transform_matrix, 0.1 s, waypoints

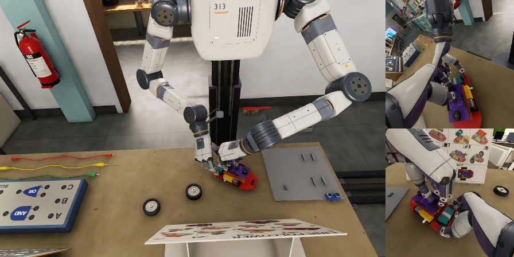R 380 -60 25, 16 51 -84, 96 -27 2, 34, tips 20 14 124, 16 82 125, 6 44 73, -10 40 65, -22 40 58. L 402 -22 68, 0 1 -100, 34 94 1, 5, tips 15 -33 124, 16 -60 126, 6 -45 74, -10 -41 66, -22 -39 60. Base. Camera 932 -108 771, -72 -5 -70, -1 100 -7
right matrix: 0.214 0.963 0.163 0.380 0.816 -0.268 0.512 -0.060 0.537 0.023 -0.843 0.025; gripper: 0.034; thumb: 0.020 0.014 0.124; index: 0.016 0.082 0.125; middle: 0.006 0.044 0.073; ring: -0.010 0.040 0.065; little: -0.022 0.040 0.058
left matrix: -0.939 0.344 -0.002 0.402 0.343 0.939 0.010 -0.022 0.005 0.009 -1.000 0.068; gripper: 0.005; thumb: 0.015 -0.033 0.124; index: 0.016 -0.060 0.126; middle: 0.006 -0.045 0.074; ring: -0.010 -0.041 0.066; little: -0.022 -0.039 0.060
base: 0.000 0.000 0.000

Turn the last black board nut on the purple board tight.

right matrix: 0.229 0.962 0.147 0.378 0.826 -0.272 0.494 -0.061 0.515 0.008 -0.857 0.015; gripper: 0.032; thumb: 0.015 0.015 0.124; index: 0.015 0.079 0.125; middle: 0.006 0.044 0.072; little: -0.021 0.040 0.058
left matrix: -0.939 0.343 -0.005 0.403 0.343 0.939 0.017 -0.023 0.010 0.014 -1.000 0.068; gripper: 0.000; thumb: 0.013 -0.043 0.122; index: 0.019 -0.049 0.122; ring: -0.010 -0.041 0.065; little: -0.021 -0.039 0.059
base: 0.000 0.001 0.000
